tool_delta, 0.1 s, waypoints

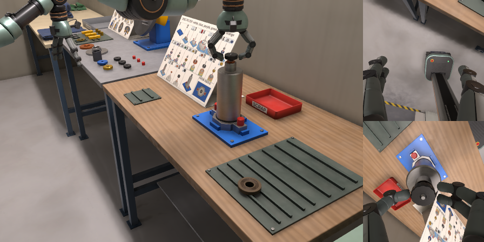R 142 314 962, 0 100 0, -100 0 6, 44, tips 0 -31 130, 12 30 131, -12 30 130. L -446 370 1195, 0 100 0, 76 0 -65, 126, tips 0 75 145, 12 -74 147, -12 -74 147. Base. Camera 550, -1 48 88, 100 3 0

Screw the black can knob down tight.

R500500500500500446501t500499499i500499500m500500500 L500500500500500500500
